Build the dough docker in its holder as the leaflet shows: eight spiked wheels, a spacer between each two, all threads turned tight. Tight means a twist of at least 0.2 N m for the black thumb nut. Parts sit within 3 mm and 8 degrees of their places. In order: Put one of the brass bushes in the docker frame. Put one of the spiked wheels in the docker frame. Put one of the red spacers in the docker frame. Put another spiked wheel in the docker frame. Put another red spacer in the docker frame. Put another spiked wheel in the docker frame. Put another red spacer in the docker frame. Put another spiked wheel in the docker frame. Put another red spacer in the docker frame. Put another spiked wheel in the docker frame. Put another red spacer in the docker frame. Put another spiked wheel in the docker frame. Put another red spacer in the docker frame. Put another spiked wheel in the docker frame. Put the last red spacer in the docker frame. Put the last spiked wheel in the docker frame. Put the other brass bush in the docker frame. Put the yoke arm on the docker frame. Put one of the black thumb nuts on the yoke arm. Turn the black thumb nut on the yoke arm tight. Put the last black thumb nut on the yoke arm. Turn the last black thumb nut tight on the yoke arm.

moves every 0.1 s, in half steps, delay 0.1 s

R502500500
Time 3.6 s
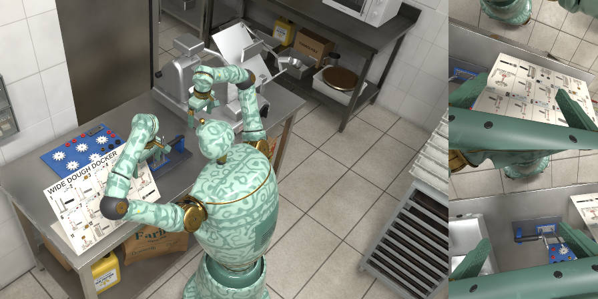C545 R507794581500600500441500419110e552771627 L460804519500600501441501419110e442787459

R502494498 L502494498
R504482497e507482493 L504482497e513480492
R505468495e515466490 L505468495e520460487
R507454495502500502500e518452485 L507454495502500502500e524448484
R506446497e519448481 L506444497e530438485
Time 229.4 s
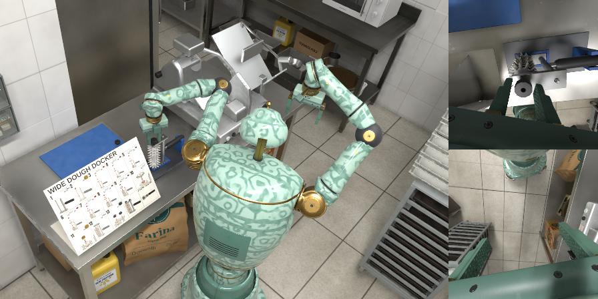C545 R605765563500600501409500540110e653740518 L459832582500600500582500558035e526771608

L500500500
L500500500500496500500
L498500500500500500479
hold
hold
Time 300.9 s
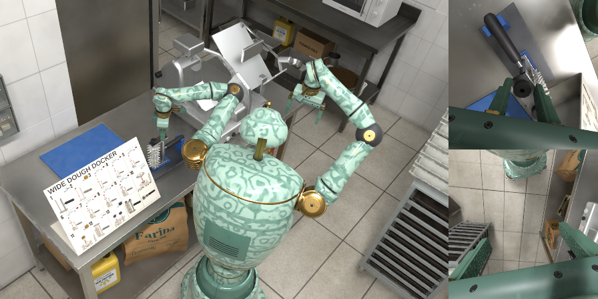C545 R605765563500600501409500540110e654740518 L468832592500600500523500403035e540773603

L500500500500390498500
L500498500502390500500
L500498498502390500500
L500498498500392500500
L500500500500392500500
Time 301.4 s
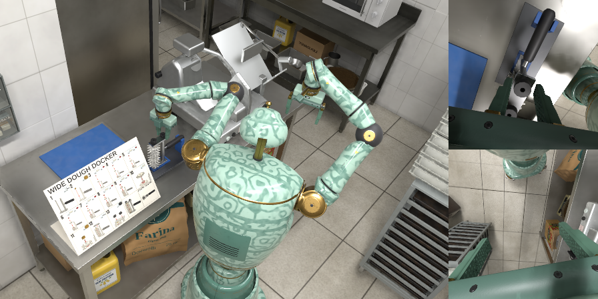C545 R606765563500600501409499540110e654740518 L468832592500600500594500465035e539771602

L500500500500390500500
L500498498502390500500
L500498498502390500500
L500500500500396500500
L500500500500404500500
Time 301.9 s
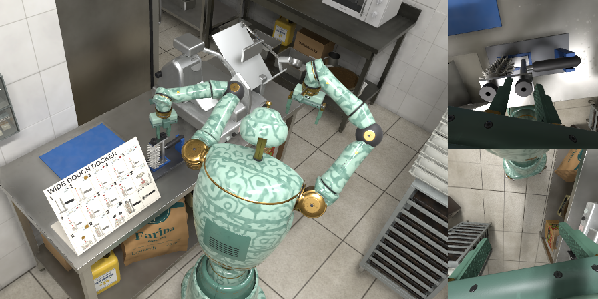C545 R605765563500600501409500540110e654740518 L468832592500600500581500558035e539770601

L498498500500430500500
L498498498500466500500
L500500498500490500500
hold
L500500500500500500478
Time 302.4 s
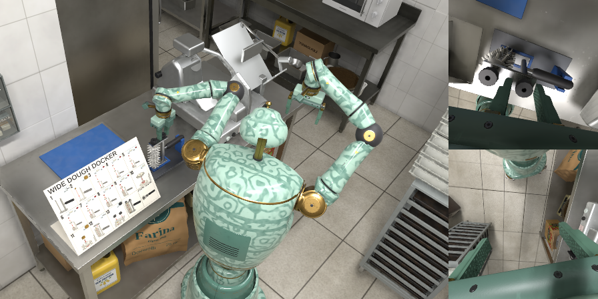C545 R605765563500600501409500540110e654740518 L468832592500600500558500581035e539769601

hold
hold
hold
L500498498500520500500
L500498498500554500500
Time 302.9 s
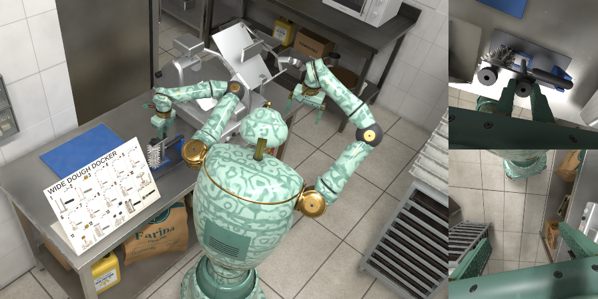C545 R606765563500600501409500540110e654740518 L468832592500600500562500578024e540769601

L500498498500582500500
L500498498500598500500
L500498498500606500500
L500498498500610500500
L500498498500610500500
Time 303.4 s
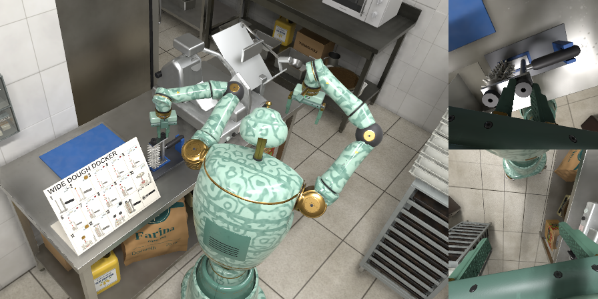C545 R605765563500600501409500540110e654740518 L468832592500600500600500504024e539771602

L500498498500610500500
L500498498498610500500
L500498500498610500500
L500498500498610500500
L500498498500610500500
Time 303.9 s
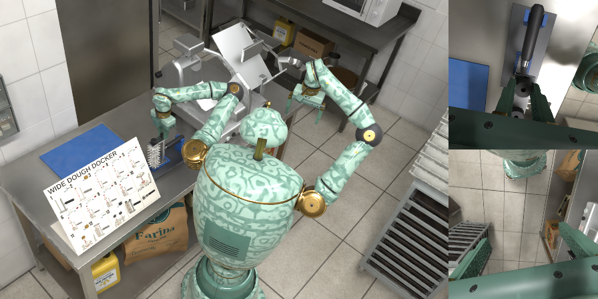C545 R605765563500600501409500540110e654740518 L468832592500600500550500414024e539773603

L500498498500594500500
L500498498500492500500
L500498498500456500500
hold
hold
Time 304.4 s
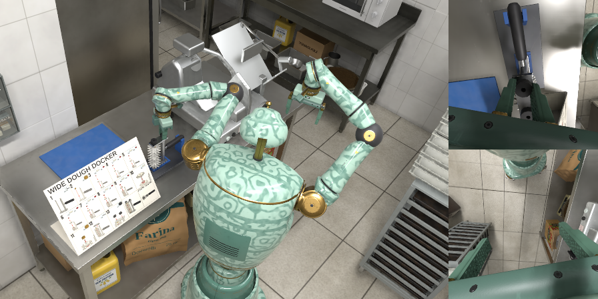C545 R605765563500600501409500540110e654740518 L468832592500600500545500410024e539773603

hold
hold
L500498500500514500500
L500498500500528500500
L500498500500524500500
hold
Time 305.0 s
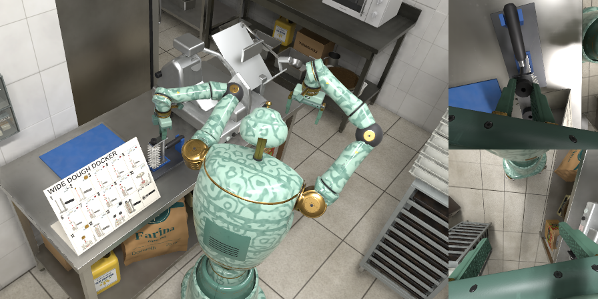C545 R605765563500600501409500540110e654740518 L468832592500600500533500406024e539773603

hold
L500498498500502500513
hold
hold
hold
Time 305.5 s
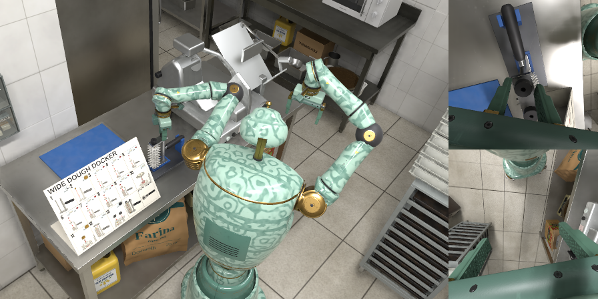C545 R605765563500600501409500540110e654740518 L468832592500600500533500405037e539773604

L500500500
hold
L500498500
L500488498
L498476498500500500540
L490464503500500500540
L477458511500500500540
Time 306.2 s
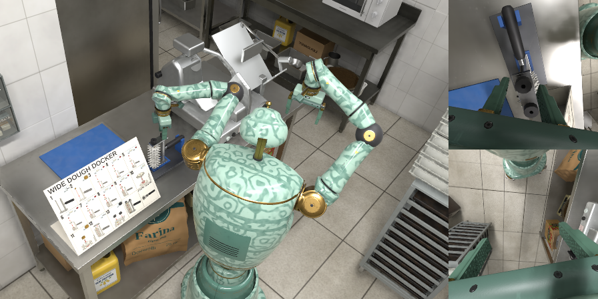C545 R606765563500600501409499540110e654740518 L467827593500600500532500405085e539771603

L455462521500500500534
L434468530
L420470536
L419470538
L421472538
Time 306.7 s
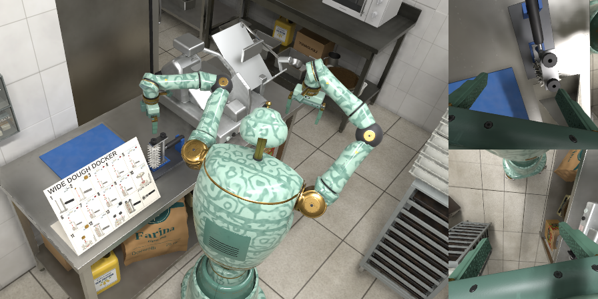C545 R605765563500600501409499540110e654740518 L448818601501600500533499405109e523764605

L428476533
L447482524
L468488515
L485494508
L494496503
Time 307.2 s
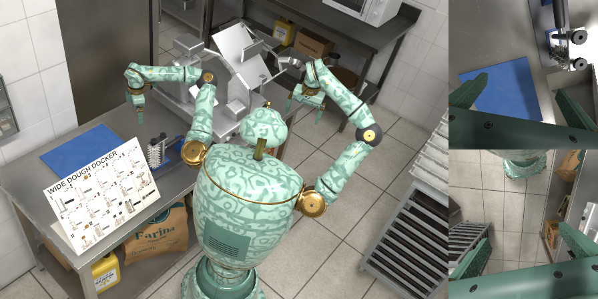C545 R606765563500600501409499540110e654740518 L438815606500600500532500405109e511762606

hold
hold
hold
hold
hold
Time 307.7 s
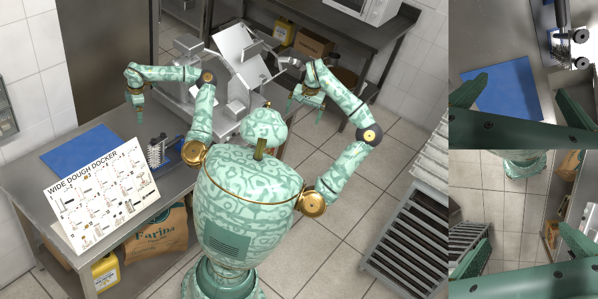C545 R605765563500600501409500540110e654740518 L438815606500600500532500405109e511762606

hold
hold
hold
hold
hold
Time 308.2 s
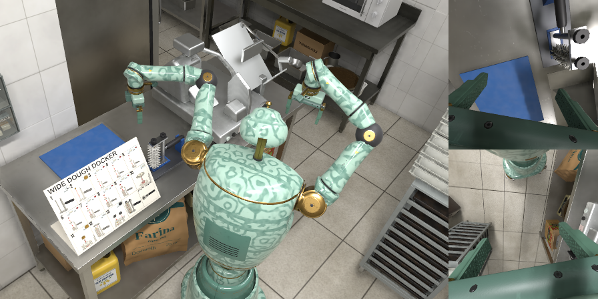C545 R605765563500600501409500540110e654740518 L438815606500600500532500405109e511762606

done
